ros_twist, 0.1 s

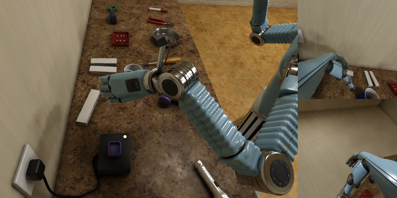R 508 -39 374, 11 98 -18, 95 -5 30, 108, tips 16 23 126, 25 155 127, 7 155 127, -11 156 122, -28 156 103. L 476 498 208, 44 -70 -55, -68 -67 31, 57, tips 16 -52 128, 25 -125 127, 6 -126 127, -11 -127 122, -27 -130 106. Camera 136 834 655, 37 -54 -75, -77 -64 8

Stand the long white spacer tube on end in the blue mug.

right_twist: {linear: {x: 0.000, y: 0.000, z: 0.000}, angular: {x: 0.00, y: 0.00, z: 0.00}}
right_gripper: {position: 0.108}
right_thumb: {thumb_x: 0.000, thumb_y: 0.000, thumb_z: 0.000}
right_index: {index_x: 0.000, index_y: 0.000, index_z: 0.000}
right_middle: {middle_x: 0.000, middle_y: 0.000, middle_z: 0.000}
right_ring: {ring_x: 0.000, ring_y: 0.000, ring_z: 0.000}
right_little: {little_x: 0.000, little_y: 0.000, little_z: 0.000}
left_twist: {linear: {x: 0.141, y: -0.009, z: -0.089}, angular: {x: 0.56, y: 0.24, z: -0.41}}
left_gripper: {position: 0.058}
left_thumb: {thumb_x: 0.000, thumb_y: 0.000, thumb_z: 0.000}
left_index: {index_x: 0.000, index_y: 0.000, index_z: 0.000}
left_middle: {middle_x: 0.000, middle_y: 0.000, middle_z: 0.000}
left_ring: {ring_x: 0.000, ring_y: 0.000, ring_z: 0.000}
left_little: {little_x: 0.000, little_y: 0.000, little_z: 0.000}
